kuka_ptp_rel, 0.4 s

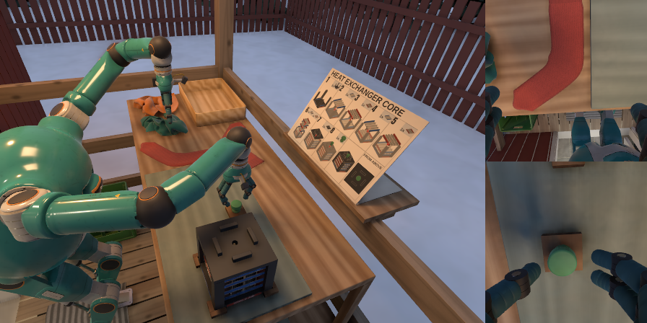R joints 123 53 -80 68 -78 96 36, 619 -167 96, 0 0 -100, -99 -11 0, 50, tips 0 -34 146, 12 33 147, -12 33 147. L joints 146 78 -83 103 -57 105 -30, 439 207 244, 0 0 -100, 0 -100 0, 126, tips 0 75 145, 12 -74 147, -12 -74 147. Torso joints 379. Camera 436 -808 770, 23 75 -61, 96 -26 4

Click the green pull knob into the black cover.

R: PTP_REL {A1 -0.48, A2 -0.74, A3 -0.23, A4 0.01, A5 -0.53, A6 -0.83, A7 0.53}
R: GRIP(51.3)
L: PTP_REL {A1 -0.04, A2 0.01, A3 -0.01, A4 -0.04, A5 -0.02, A6 -0.01, A7 -0.06}
